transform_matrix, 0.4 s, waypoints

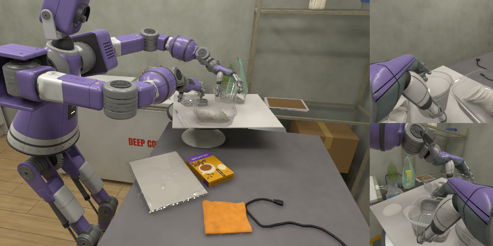R 472 246 221, -16 53 -83, 77 59 23, 83, tips 15 -3 125, 21 100 126, 3 90 125, -13 92 122. L 645 288 238, 20 -49 -85, -96 8 -28, 86, tips 15 5 125, 21 -103 125, 3 -89 126, -12 -89 121. Camera 666 -837 627, -17 88 -44, 98 20 1
right matrix: -0.615 0.772 -0.160 0.472 0.608 0.593 0.528 0.246 0.503 0.227 -0.834 0.221; gripper: 0.083; thumb: 0.015 -0.003 0.125; index: 0.021 0.100 0.126; middle: 0.003 0.090 0.125; ring: -0.013 0.092 0.122
left matrix: -0.205 -0.957 0.203 0.645 -0.869 0.083 -0.488 0.288 0.450 -0.276 -0.849 0.238; gripper: 0.086; thumb: 0.015 0.005 0.125; index: 0.021 -0.103 0.125; middle: 0.003 -0.089 0.126; ring: -0.012 -0.089 0.121

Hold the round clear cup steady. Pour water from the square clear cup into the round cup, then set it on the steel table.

right matrix: -0.615 0.772 -0.161 0.472 0.607 0.594 0.528 0.247 0.503 0.227 -0.834 0.278; gripper: 0.068; thumb: 0.014 0.007 0.127; index: 0.021 0.093 0.128; middle: 0.004 0.083 0.124; ring: -0.013 0.091 0.122
left matrix: -0.205 -0.958 0.202 0.645 -0.869 0.083 -0.488 0.288 0.450 -0.276 -0.849 0.278; gripper: 0.071; thumb: 0.015 -0.003 0.127; index: 0.020 -0.093 0.127; middle: 0.004 -0.080 0.124
